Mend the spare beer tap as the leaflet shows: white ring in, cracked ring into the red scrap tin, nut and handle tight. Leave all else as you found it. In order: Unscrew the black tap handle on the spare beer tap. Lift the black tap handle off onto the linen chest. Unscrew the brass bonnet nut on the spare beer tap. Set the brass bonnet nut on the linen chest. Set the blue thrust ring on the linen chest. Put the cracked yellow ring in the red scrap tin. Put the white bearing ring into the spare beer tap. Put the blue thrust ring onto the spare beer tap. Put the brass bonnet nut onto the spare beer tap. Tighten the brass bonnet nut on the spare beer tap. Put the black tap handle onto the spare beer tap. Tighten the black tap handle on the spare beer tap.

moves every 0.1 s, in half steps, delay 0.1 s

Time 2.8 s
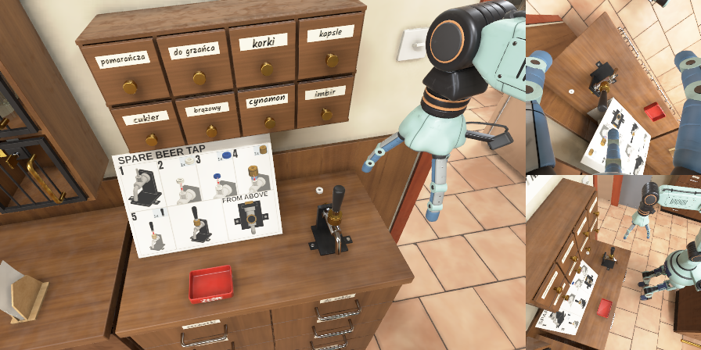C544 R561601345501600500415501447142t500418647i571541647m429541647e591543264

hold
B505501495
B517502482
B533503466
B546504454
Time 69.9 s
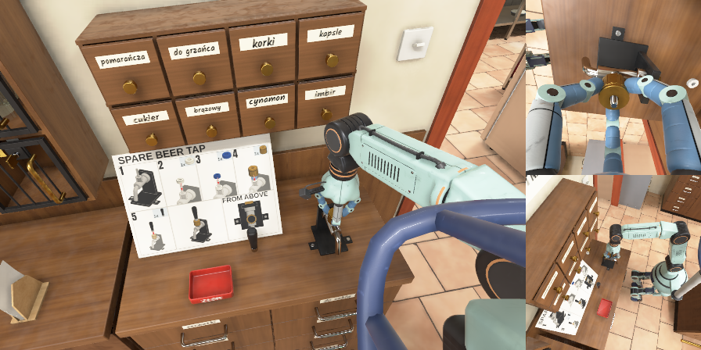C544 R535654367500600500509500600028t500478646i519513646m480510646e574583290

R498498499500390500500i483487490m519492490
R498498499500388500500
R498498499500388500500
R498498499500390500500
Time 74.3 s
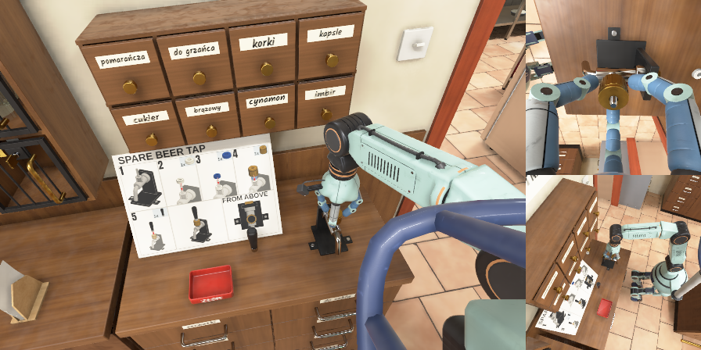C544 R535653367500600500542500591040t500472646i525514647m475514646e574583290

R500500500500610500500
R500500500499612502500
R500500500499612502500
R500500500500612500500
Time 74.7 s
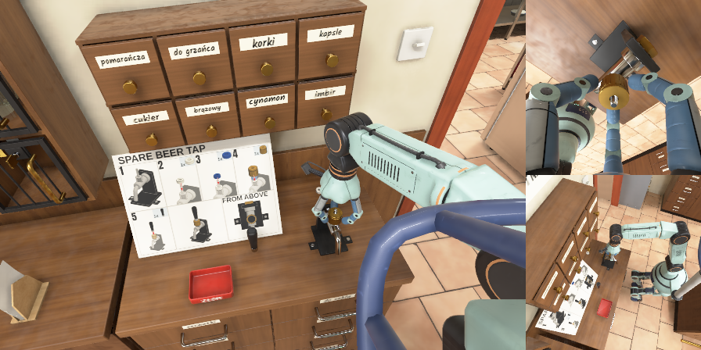C544 R535653367500600500596500530040t500472646i525514647m475514646e574583290

R500500500500610500500
R500500500500604500500
R500500500500564500500
R500500500500524500500
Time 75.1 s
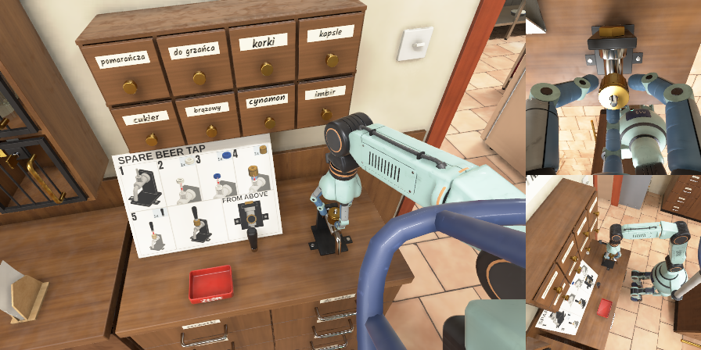C544 R535653367500600500589500455040t500472646i525514647m475514646e574582290

hold
hold
R500500500500498500500t500505500i495497500m504498500
R500500500500496500500
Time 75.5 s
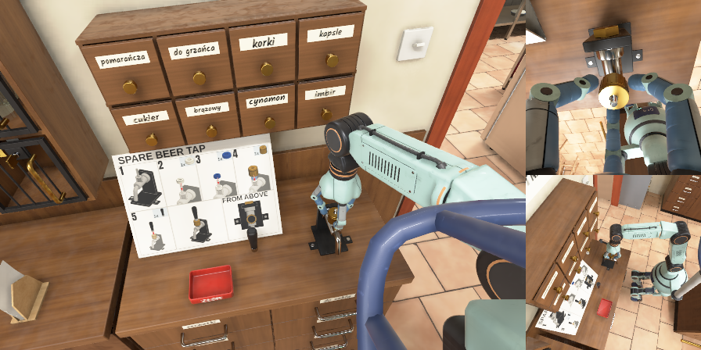C544 R535653367500600500587500451040t500472646i525514647m475514646e574582290

R500500500500494500500t500505500
R500500500500494500500t500505500i499500500m504498500
R500500500500492500500t500499500m504498500
R500500500500482500500t500503499i495497498m503498499
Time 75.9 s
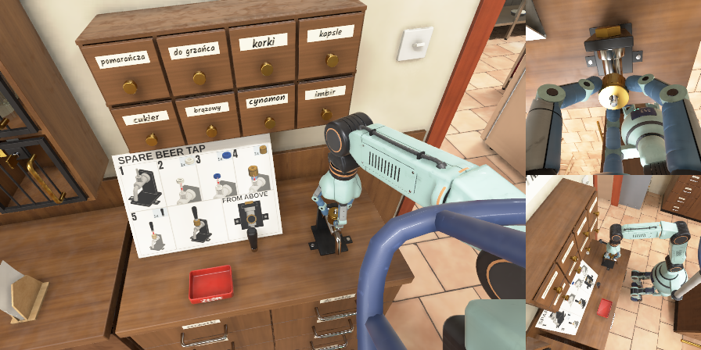C544 R535653367500600500589500455032t500477647i522513647m479512647e574582290

R500500500500446500500t500508497i488492495m509495496
R500500500500410500500t500512495i485491493m513493493
R500500500500392500500i485491493m514493493
R500500500500388500500t500512495i484490492m516492492
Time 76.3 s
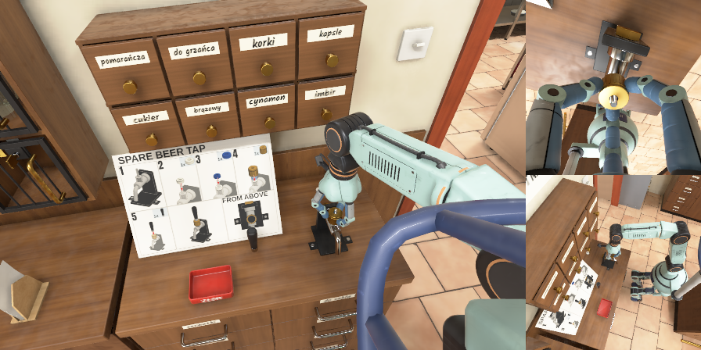C544 R535653367500600500600500501029t500478646i519512646m480510646e574583290

R500500500500388500500t500513494i483488490m517491491
R500500500500388500500t500514494i482488490m518491491
R500498500500388500500
R500498500500388500500m519492491
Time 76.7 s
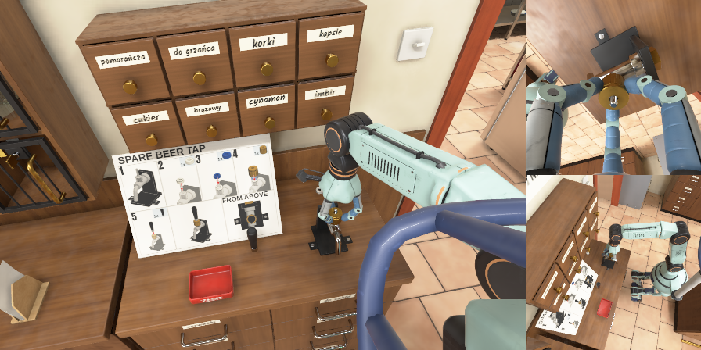C544 R535653367500600500566500575028t500478646i519512646m480510646e574583290

R500500500502390501500
R500498500502388501500
R500498500500388500500
R498500499500388500500
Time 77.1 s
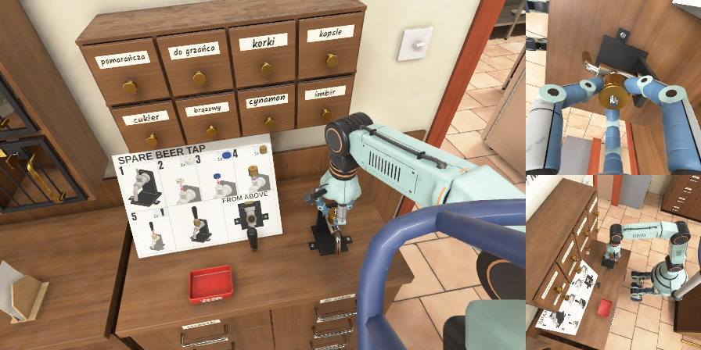C544 R535653367500600500489500599028t500478646i519512646m480510646e574582290

R498500499500388500500
R498498499500388500500
R498498499500388500500i483487491
R498500499502388501500
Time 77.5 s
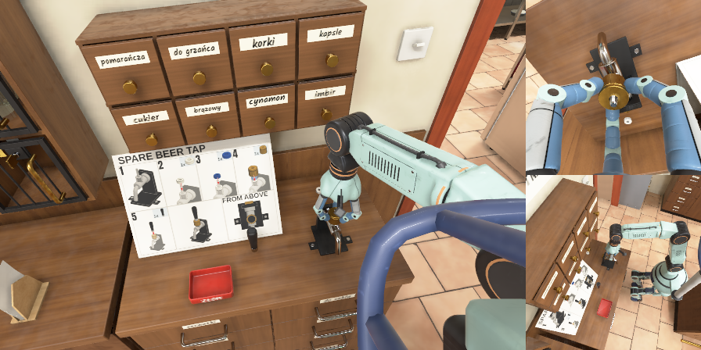C544 R535653367500600500419500559028t500478646i518512646m480510646e574583290

R498500499502388501500
R498498499500388500500
R498498499500388500500
R498500499500388500500
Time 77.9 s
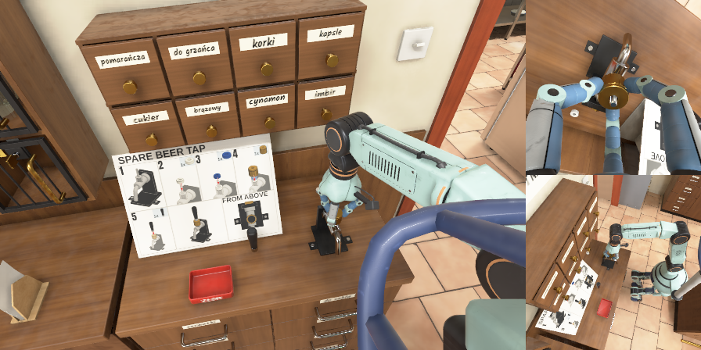C544 R535653367500600500402500479028t500478646i519512646m480510646e574583290

R499500497500390500500
R499500497500390500500
R499498497502388501500
R499498497502388501500
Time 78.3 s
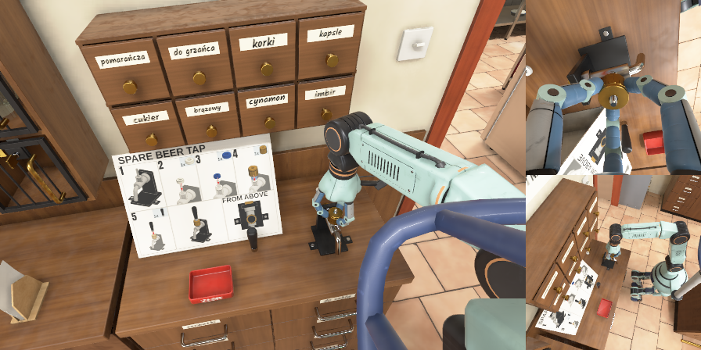C544 R535653367500600500450500414028t500478646i519511646m481510646e574583290

R501500498500388500500
R500500500500396500500
R500500500500434500500
hold
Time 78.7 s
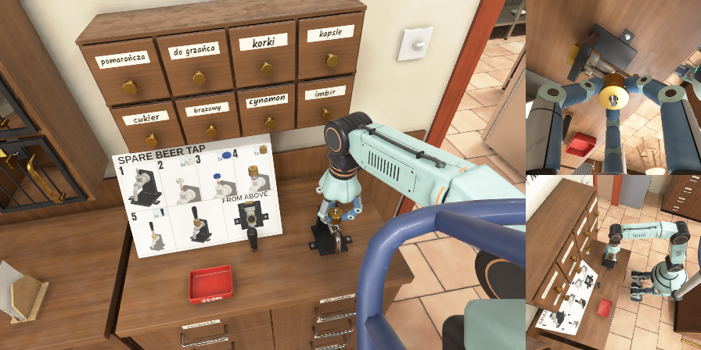C544 R535653367500600500524500403028t500478646i519511646m481510646e574583290

R501500498500496500500
hold
Ri482488490m518493491
Rt500511495i486491493m514495494
R500500500500502500500t500504498i495497498m505498498
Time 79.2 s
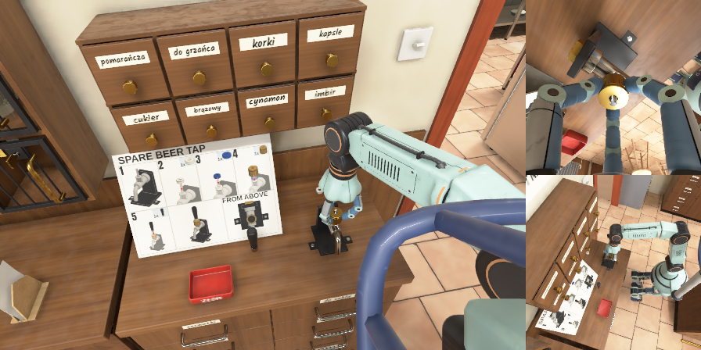C544 R535653367500600500529500404028t500478646i519511646m481510646e574583290

R500500500500506500500t500499500i501500500m499500500
R500500500500512500500t500497500i503502500m497501500
R500500500500522500500t500495500i504502500m496502500
R500500500500556500500
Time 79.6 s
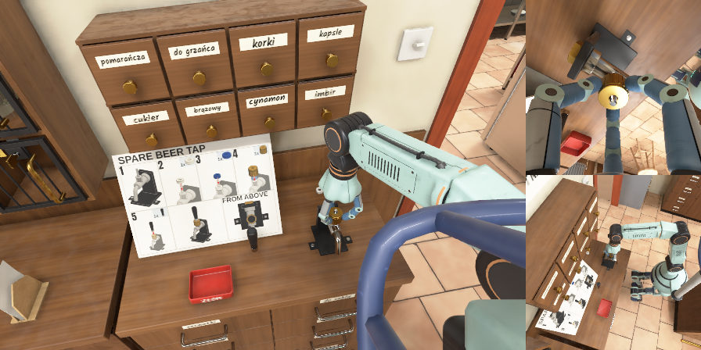C544 R535653367500600500522500403033t500475646i522512647m479511646e574583290

R500500500500592500500
R500500500499606502500m499501500
R500500500499610502500i501501500m499501500
R500500500498612499500
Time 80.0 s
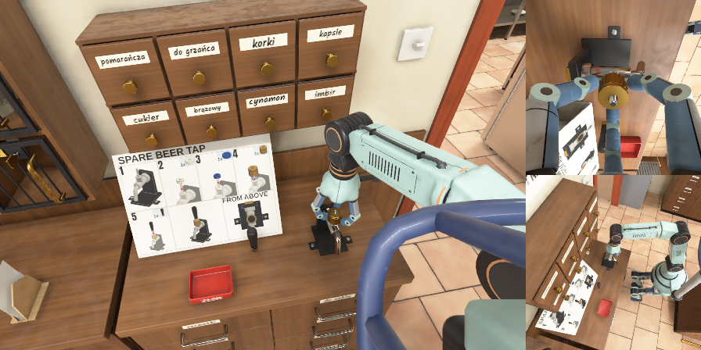C544 R535653367500600500457500410039t500472646i524514647m476513646e574582290

R500500500498612499500
R500500500500612500500m500501500
R500500500500612500500
R500500500500610500500
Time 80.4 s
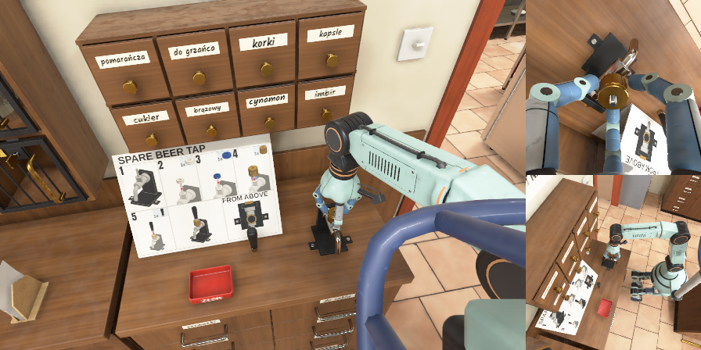C544 R535653367500600500404500471040t500472646i525514647m476514646e574582290

R500500500498612499500
R500500500498612499500
R500500500500610500500
R500500500500610500500
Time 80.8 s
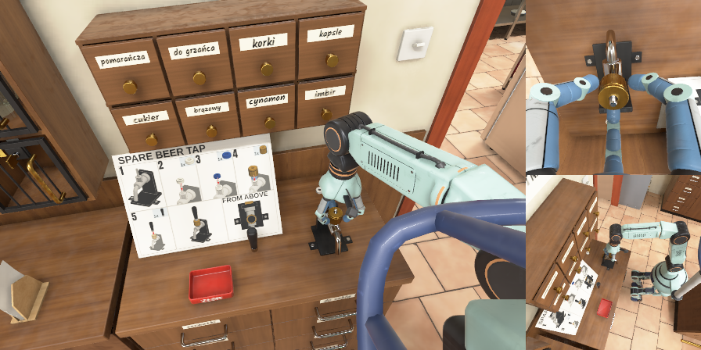C544 R535653367500600500414500552040t500472646i525514647m476514646e574583290

R500500500500612500500
R500500500500612500500
R500500500500612500500
R500500500500612500500
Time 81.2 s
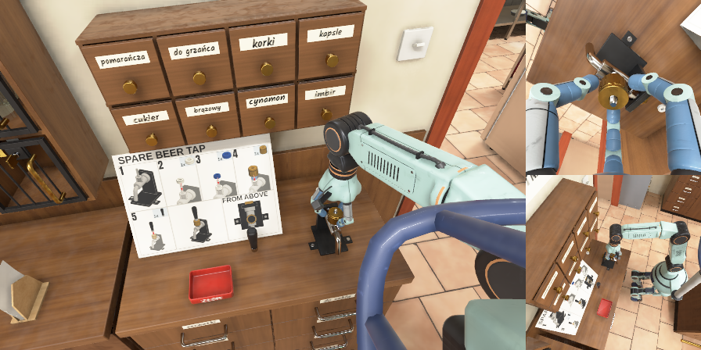C544 R535653367501600500481500598040t500472646i525514647m476514646e574583290

R500500500500610500500
R500500500500610500500
R500500500500612500500
R500500500500610500500
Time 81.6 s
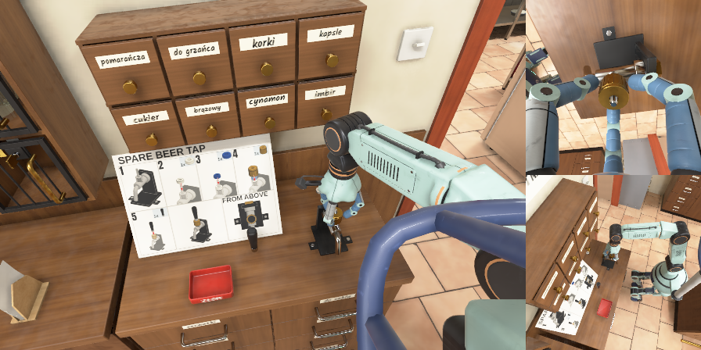C544 R535653367501600500560500580040t500472646i525514647m476514646e574583290

R500500500500610500500
R500500500500610500500
R500500500500610500500
R500500500500612500500
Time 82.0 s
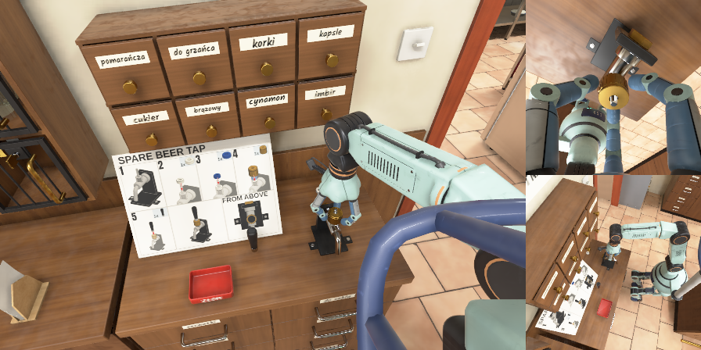C544 R535653367500600500600500509040t500472646i525514647m476514646e574583291

R500500500500604500500
R500500500500564500500
R500500500500524500500
hold
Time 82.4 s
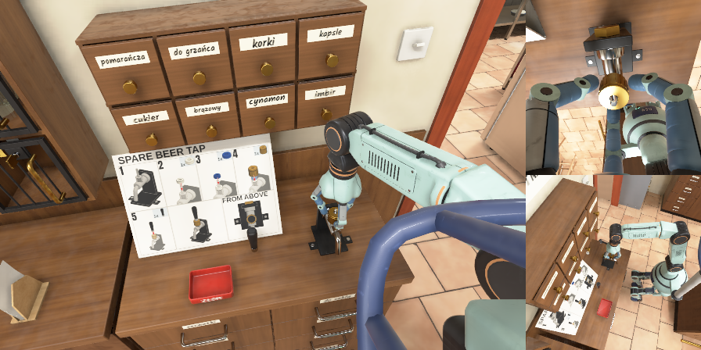C544 R535653367500600500587500452040t500472646i525514647m476514646e574583290

hold
R500500500500496500500t500504500i496497500m503498500
hold
R500500500500496500500t500504500i495497500m503498500
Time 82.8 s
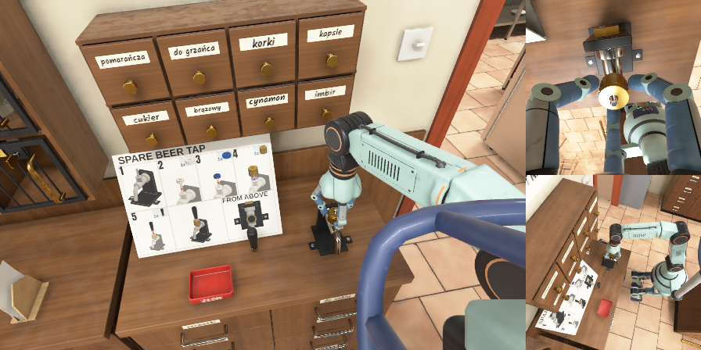C544 R535653367500600500588500452037t500474646i523513647m477514646e574583290

R500500500500494500500t500504500i495497499m503498500
R500500500500490500500t500499500i499500499m503498500
R500500500500480500500t500499500m504498500
R500500500502446501500t500505498i492495497m506497498
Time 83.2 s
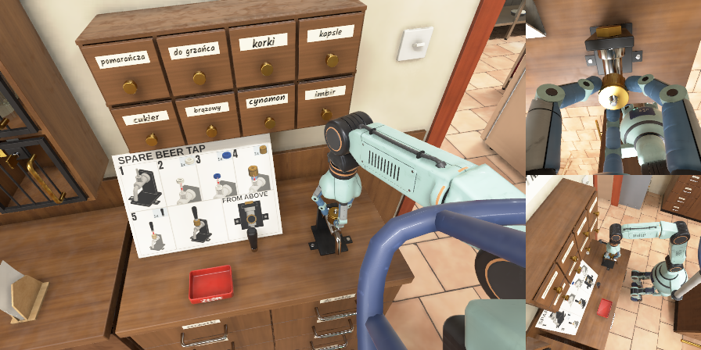C544 R535653367500600500591500458033t500475647i521513647m479512647e574583290

R500498500502410501500t500511496i486491494m512494494
R500498500500394500500i487492495
R498498499500390500500t500510496i487491494m512494494
R498498499500388500500t500511495i485490492m514493493
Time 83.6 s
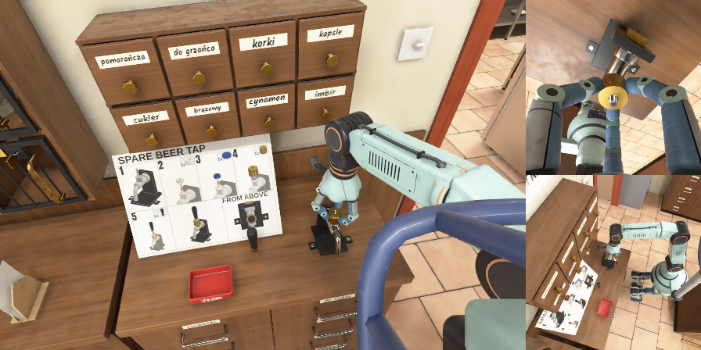C544 R535653367500600500597500523029t500478646i519512646m480511646e574583290

R500498500500390500500t500512495i484488491m516492492
R500498500500390500500t500514494i482487490m518491490
R500496500502390501500
R501496498502388501500
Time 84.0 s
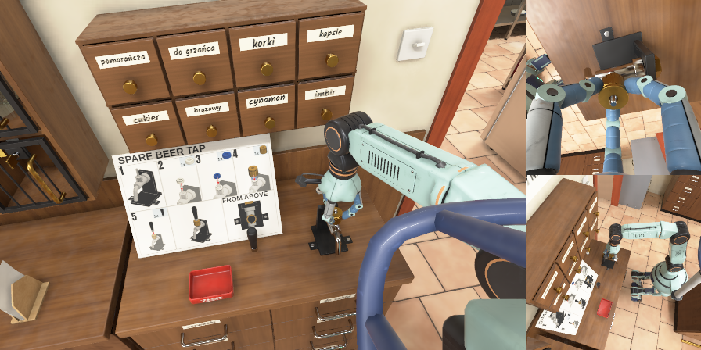C544 R535653367500600500549500587028t500478646i518512646m480511646e574583290

R501496498500388500500m518491491
R500496500500388500500
R500496500500388500500
R498496499500388500500
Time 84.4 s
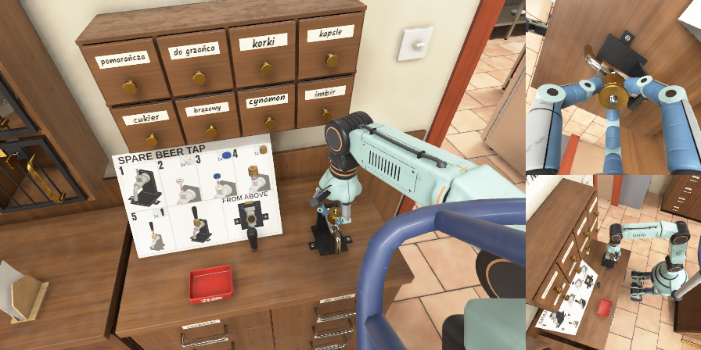C544 R535653367500600500468500595028t500478646i518512646m480510646e574582290

R498496499500388500500
R500496500502390501500
R500496500502388501500
R500494500500390500500
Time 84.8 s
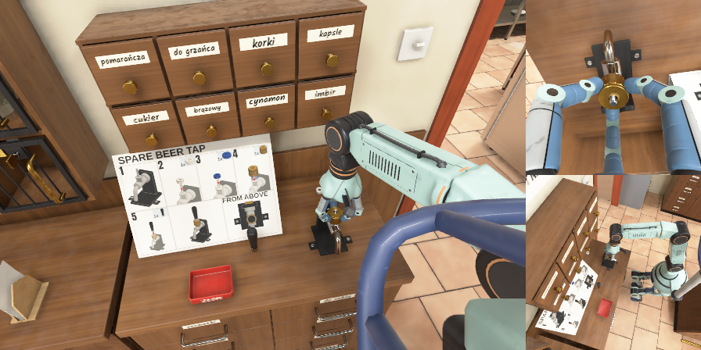C544 R535653367500600500408500540028t500478646i518512646m480510646e574583290

R498494499501390498500
R498494499502388501500m519493491
R501494498502388501500
R500494500500388500500
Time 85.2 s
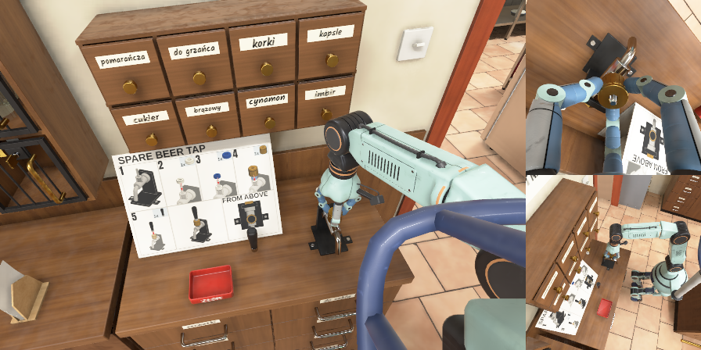C544 R535653367500600500409500459028t500478646i519512646m481511646e574583290

R498494499500388500500
R501494498500390500500
R501494498502388501500
R501494498502388501500
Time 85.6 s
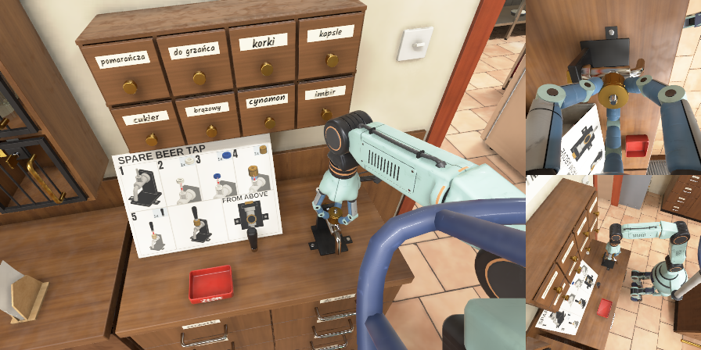C544 R535652367500600500469500405028t500478646i519511646m481511646e574583290

R501494498500396500500i481488489m517492491
R500494500500434500500
hold
R501494498500496500500
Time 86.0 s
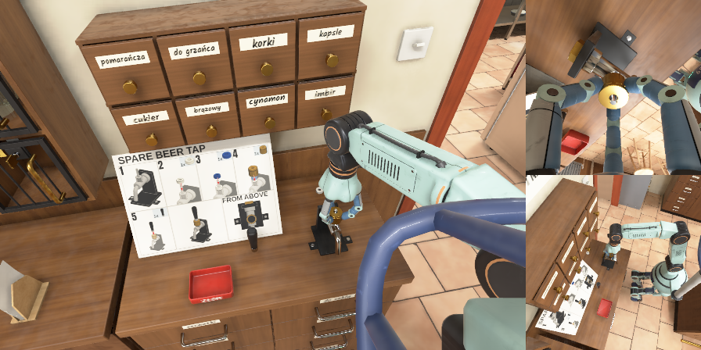C544 R535652367500600500528500404028t500478646i519512646m481511646e574583290

hold
hold
R500494500500502500500t500511495i485491492m513494494
R500496500500506500500t500504499i495497498m504498498
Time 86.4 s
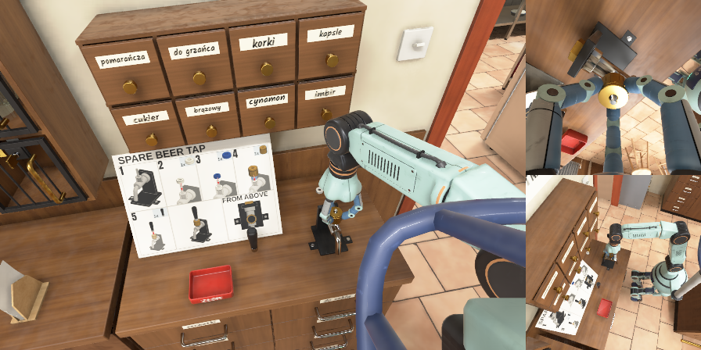C544 R535652367500600500529500404028t500478646i519512646m481511646e574583290

R501496498500512500500t500499500i501500500m499500500
R501498498500522500500t500497500i503501500m497501500
R500500500500556500500t500496500i503502500m496502500
R500502500500592500500
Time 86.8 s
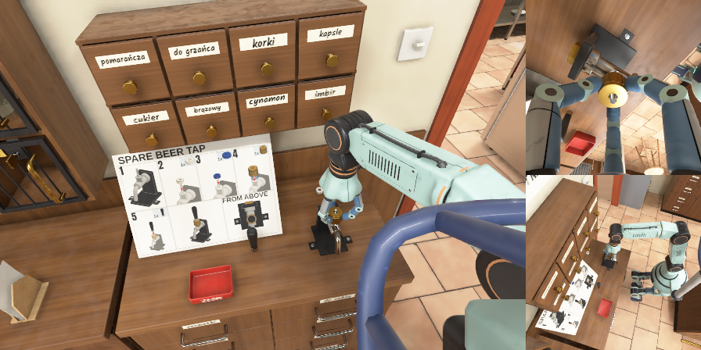C544 R535652367500600500514500401033t500475646i521512647m479512646e574582290

R500502500500608500500t500498500
R500502500500610500500i502501500
R500502500500612500500t500499500m499501500
R500502500500612500500
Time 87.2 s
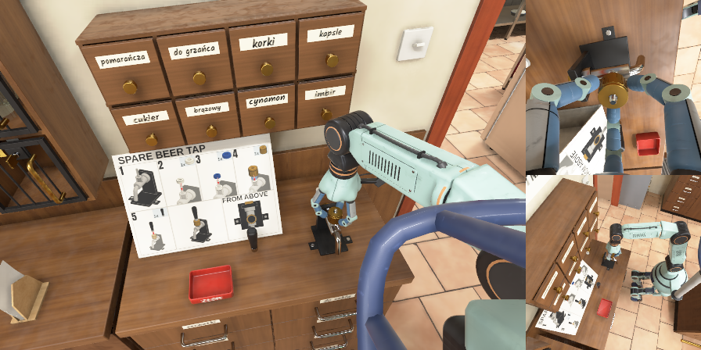C544 R535652367500600500439501421038t500473646i523514647m476514646e574582290

R500502500499610502500t500499500
R500502500499602502500
R500500500498566499500
R500500500498524499500
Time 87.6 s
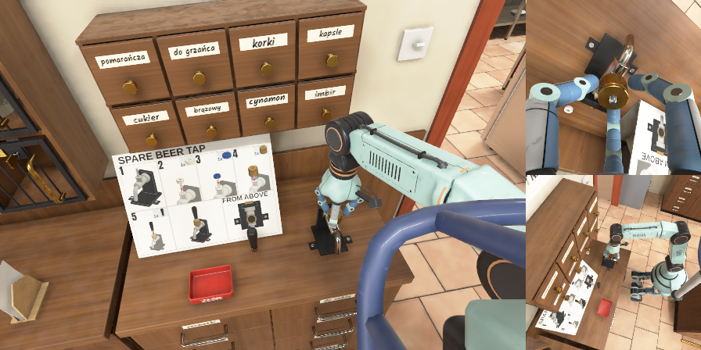C544 R535653367500600500401500485040t500472646i524514647m476514646e574582290

hold
hold
R500500500500496500500t500505500i495497500m504498500
hold
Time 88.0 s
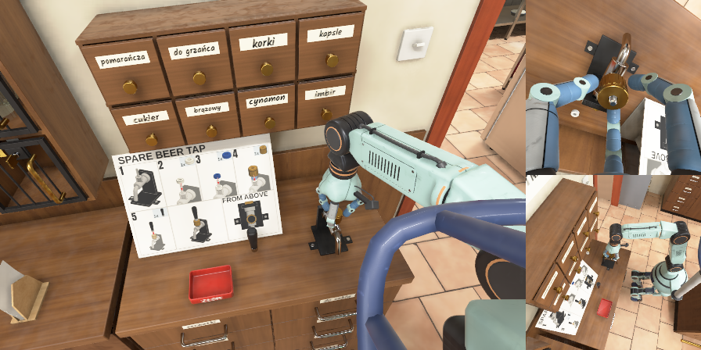C544 R535653367500600500401500490040t500472646i524514647m476514646e574583290

R500500500500496500500t500505500m504498500
R500500500500494500500i495497500m504497500
R500500500500490500500t500499500i499499499m504497500
R500500500500480500500t500503499i495497498m503498499
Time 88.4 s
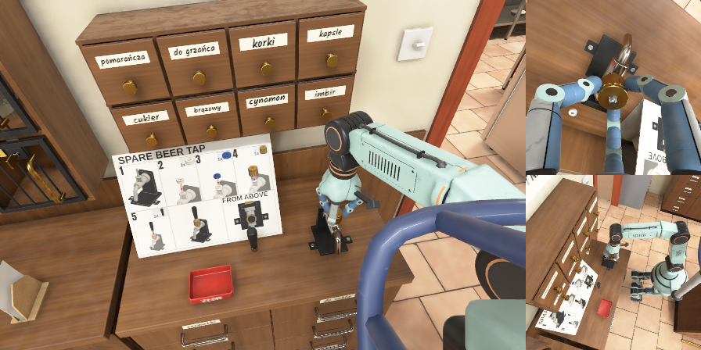C544 R535653367500600500401500485032t500476647i520512647m479512647e574583290

R500498500500446500500t500510496i489493494m510494495
R500498500502410501500t500516494i482489491m517491491
R500498500502394501500t500516493i481488490m519491490
R501496498500390500500
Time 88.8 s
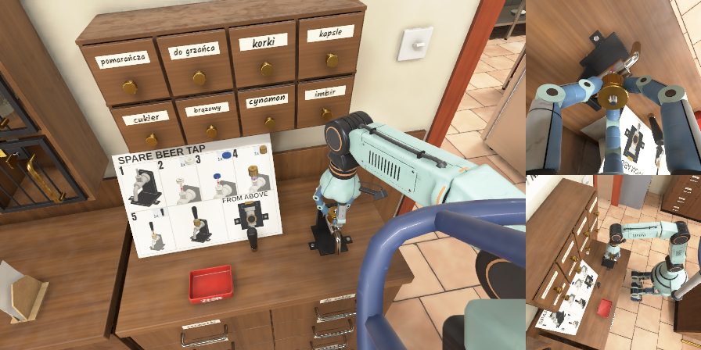C544 R535653367500600500419500441028t500477646i519511646m481511646e574583290

R500496500500388500500i482488490
R500496500500390500500
R500496500502390501500
R500496500502396501500
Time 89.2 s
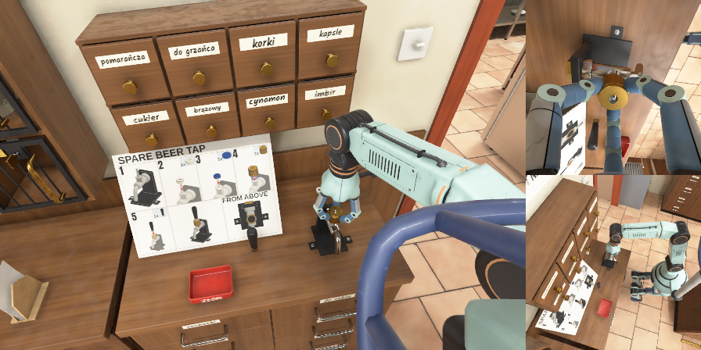C544 R535652367500600500489500401028t500478646i519511646m481511646e574583290

R500498500500434500500
R500500500500476500500
R500500500
hold
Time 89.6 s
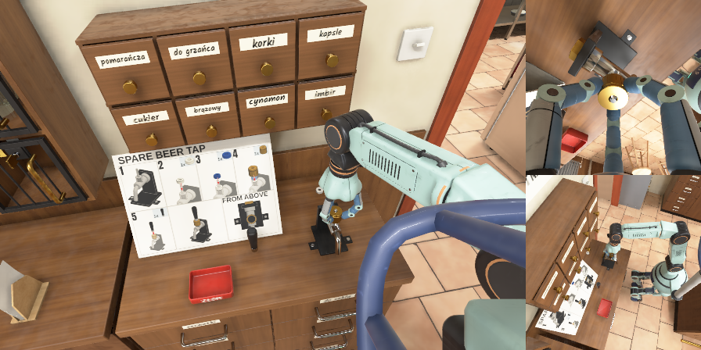C544 R535652367500600500529500404028t500478646i519511646m481511646e574583290

hold
hold
R500482500
R500464500
R501454498
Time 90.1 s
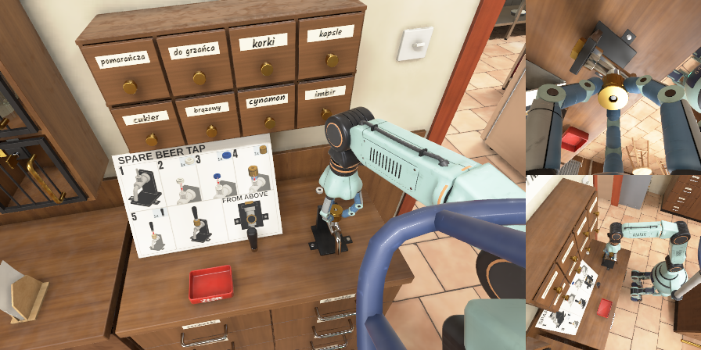C544 R535649367500600500528500404028t500478646i519511646m481511646e574582290

R503452499500504500500
R518448504500530500500
R539450508500562500500
R575476513500582500500
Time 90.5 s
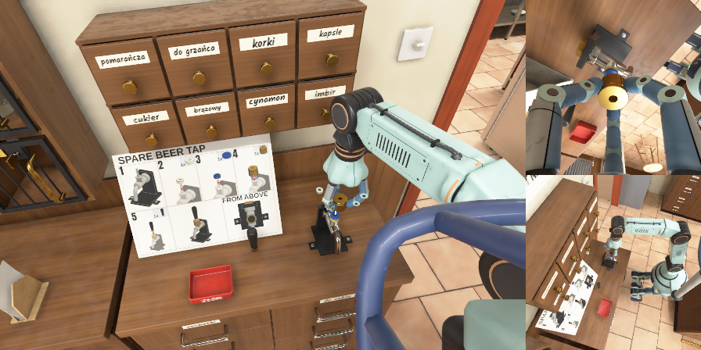C544 R537639368500600500513500401028t500478646i519511646m481511646e574582290

R600510517498590499500
R598540516498594499500
R582560513501596498500
R554584509501598498500
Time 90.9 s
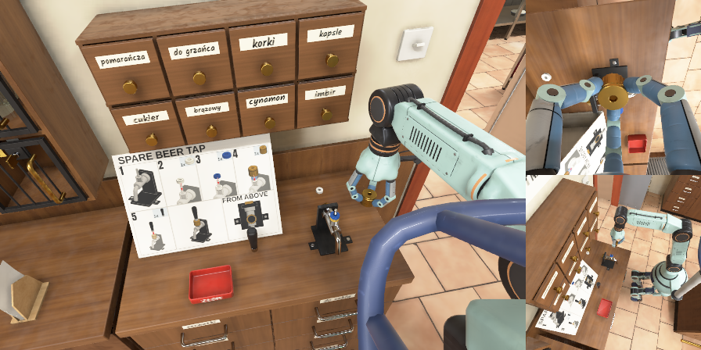C544 R557643371499600500447499415028t500478646i519511646m481511646e578581287

R532604506501598498500
R513616504498594499500
R504618501500588500500
R500600500501570498500
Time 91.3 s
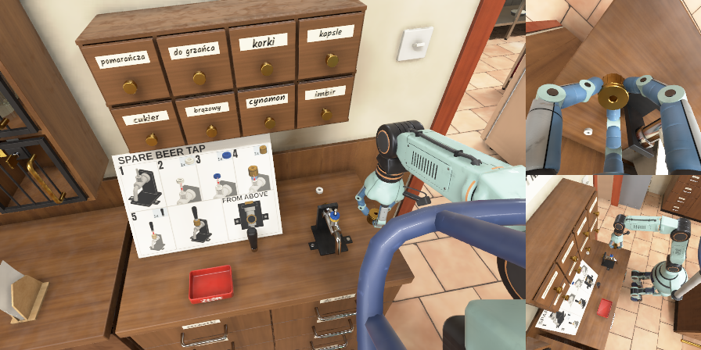C544 R563665372500600499404499470028t500478646i519511646m481511646e579581289

R498574499501550498500
R500546500500526500500
R501528498
R500512500502502501500
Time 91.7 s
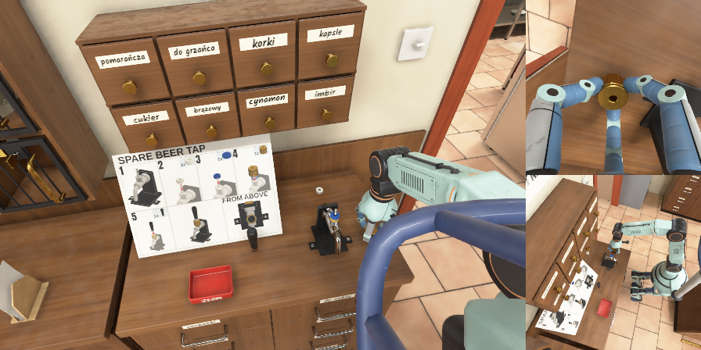C544 R563680372500600500400500501028t500478646i519511646m481511646e578583294

Ri483487490
hold
R500500500
Rt500511495i486491493m514493493
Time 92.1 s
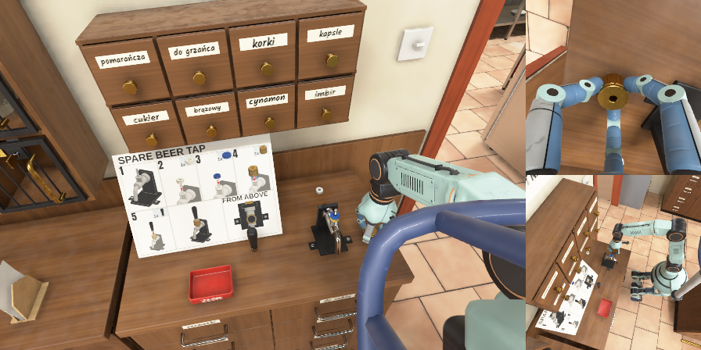C544 R563681372500600500400500502028t500478646i519511646m481511646e578584294

Rt500504499i495497498m505497498
Rt500499500i501501500m499500500
Rt500497500i503502500m497502500
Rt500496500i504502500m496502500
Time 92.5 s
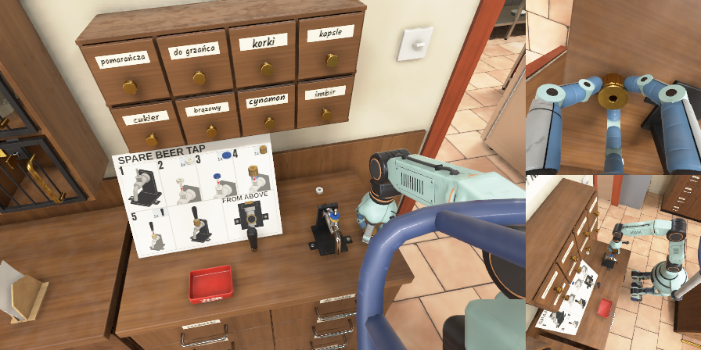C544 R563681372500600500400500501031t500476647i520512647m480512646e578584294

hold
Ri503501500
Rt500499500i502501500
R500496500t500499500m499500500
R500478500500502500500
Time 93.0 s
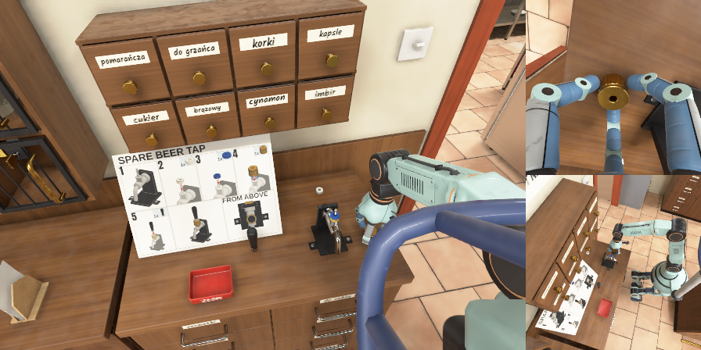C544 R563681372500600500400500501039t500473647i524514647m477514646e578583294

R500454500500506500500t500499500
R501422498500510500500
R500396500500512500500
R496380499500512500500
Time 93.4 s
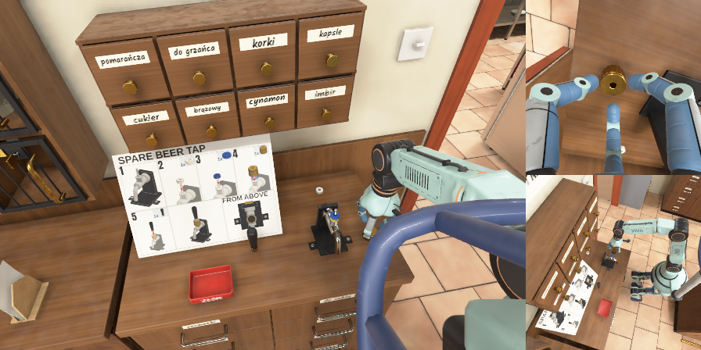C544 R563671372500600501400500506040t500472647i525514647m476514646e579582291

R489380496498514499500
R462390494498516499500
R432412489497518501500
R402442484497518501500m499501500
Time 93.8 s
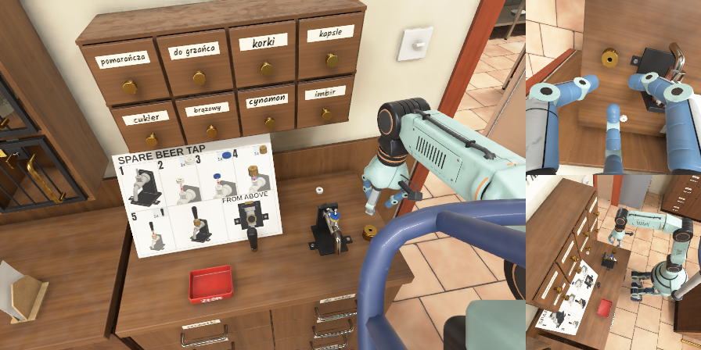C544 R559646371500600501401500516040t500472647i525514647m476514646e579580287

R388472481500516500500
R406512485500514500500
R438542491499512502500
R468554496499510502500
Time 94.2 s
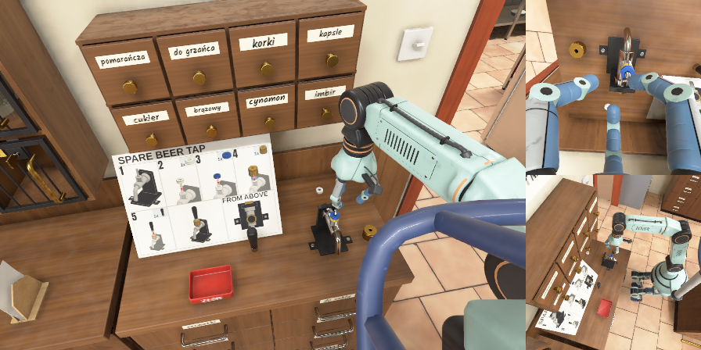C544 R539639368501600501404501528041t500472647i525514647m475514646e575582289

R490552499499508502500
R498546499499506502500
R500538500
R500522500500502500500
